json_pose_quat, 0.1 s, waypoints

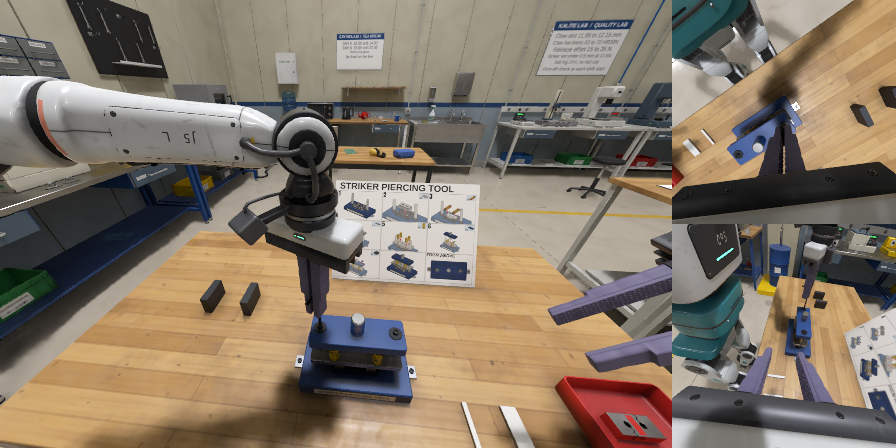R 346 -255 257, -2 77 -64, 100 2 0, 45. L 404 69 194, 1 0 -100, 40 92 1, 5. Base. Camera 159 10 498, 86 9 -51, 11 -99 0
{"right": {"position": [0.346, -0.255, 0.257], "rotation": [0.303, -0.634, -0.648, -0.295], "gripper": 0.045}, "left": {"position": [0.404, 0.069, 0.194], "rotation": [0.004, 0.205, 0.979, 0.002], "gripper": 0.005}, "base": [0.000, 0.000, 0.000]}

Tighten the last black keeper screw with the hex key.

{"right": {"position": [0.346, -0.255, 0.256], "rotation": [0.299, -0.630, -0.653, -0.296]}, "left": {"position": [0.406, 0.071, 0.194], "rotation": [0.004, 0.298, 0.955, 0.002], "gripper": 0.000}, "base": [0.000, 0.000, -0.001]}
